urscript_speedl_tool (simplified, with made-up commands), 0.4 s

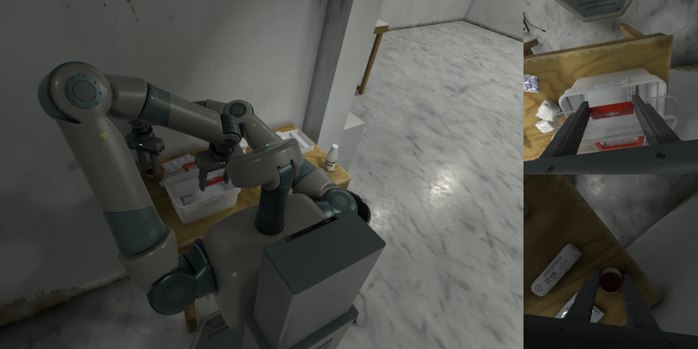R -360 877 944, 0 100 0, -95 0 30, 37. L -89 718 742, -15 95 27, -87 0 -50, 70. Base. Camera 903, 6 67 74, 100 -9 0

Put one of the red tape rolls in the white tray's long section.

right: speedl(in_tool([-0.118, -0.115, -0.117, 0.00, -0.01, 0.19]), a=5)
right: rq_move(194)
left: speedl(in_tool([0.000, 0.001, 0.000, 0.00, 0.00, 0.00]), a=5)
left: rq_move(117)
set_base([0.000, 0.000, 0.000])
